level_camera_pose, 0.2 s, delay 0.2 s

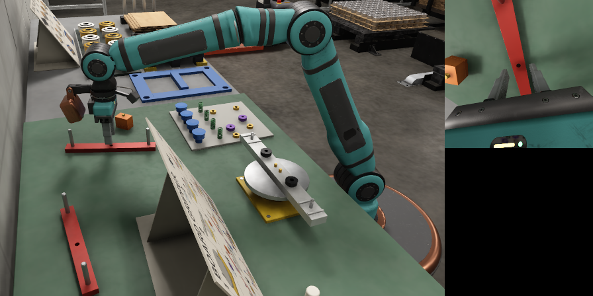R -305 592 963, 0 100 0, 10 0 -99, 42. Base. Camera 632, 2 54 84, 100 -4 0
R424648491500600500510500401042 B500500500

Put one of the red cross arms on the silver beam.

R424653491
